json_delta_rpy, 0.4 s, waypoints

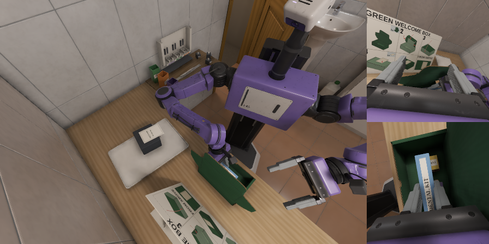R 446 -55 111, 14 39 -91, 94 -33 0, 29. L 521 98 349, 60 -71 -36, -61 -70 37, 94. Base. Camera 740 -88 844, -49 -27 -83, -46 89 -2

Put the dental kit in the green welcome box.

{"right": {"position": {"x": 9.6, "y": 29.9, "z": -0.5}, "rotation": {"roll": 0.2, "pitch": -0.4, "yaw": -0.1}, "grip": 0.23}, "left": {"position": {"x": -0.3, "y": -0.3, "z": 0.4}, "rotation": {"roll": 0.0, "pitch": 0.0, "yaw": -0.1}}}
